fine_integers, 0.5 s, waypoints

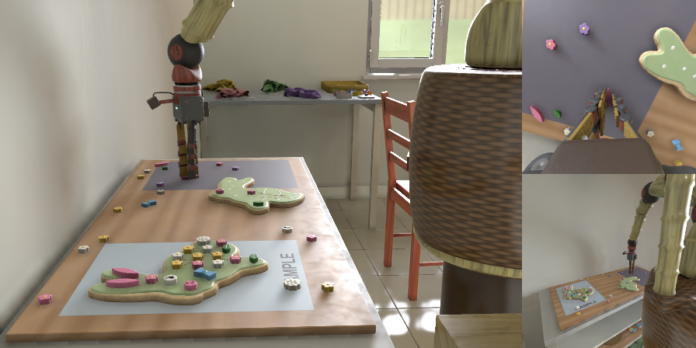R 713 -35 35, 0 0 -100, -69 73 0, 12. Base. Camera 118 1092 353, 33 -91 -25, -94 -34 -1
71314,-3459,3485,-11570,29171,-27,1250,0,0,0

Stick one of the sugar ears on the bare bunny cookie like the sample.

70565,-3249,6137,-12514,28773,-44,889,4,-2,1
